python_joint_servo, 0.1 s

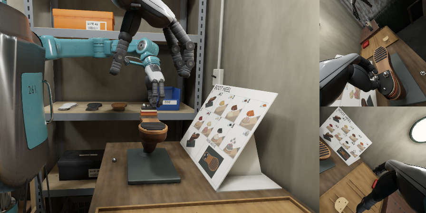R joints 68 72 -26 135 -101 102 -128, 387 -309 318, 0 0 -100, 100 0 0, 96, tips 15 -12 123, 21 106 124, 4 106 125. L joints 104 41 -98 98 112 -53 -28, 485 99 203, 0 0 -100, -21 98 0, 20, tips 15 -30 125, 24 -64 126, 6 -64 125. Torso joints 343. Base. Camera 308 -702 314, 24 96 -15, 97 -24 2
right.servo_j([1.189, 1.250, -0.453, 2.358, -1.770, 1.782, -2.236])
right.gripper.move(0.096)
right.move_thumb(0.015, -0.012, 0.123)
right.move_index(0.021, 0.106, 0.124)
right.move_middle(0.004, 0.106, 0.125)
left.servo_j([1.810, 0.718, -1.711, 1.705, 1.956, -0.924, -0.491])
left.gripper.move(0.020)
left.move_thumb(0.015, -0.030, 0.125)
left.move_index(0.024, -0.064, 0.126)
left.move_middle(0.006, -0.064, 0.125)
torso.move(0.343)
base.move(0.000, 0.000, 0.000)

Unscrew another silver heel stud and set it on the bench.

right.servo_j([1.189, 1.250, -0.452, 2.357, -1.768, 1.783, -2.237])
left.servo_j([1.709, 0.596, -1.578, 1.451, 2.150, -1.239, -1.056])
left.move_thumb(0.015, -0.029, 0.124)
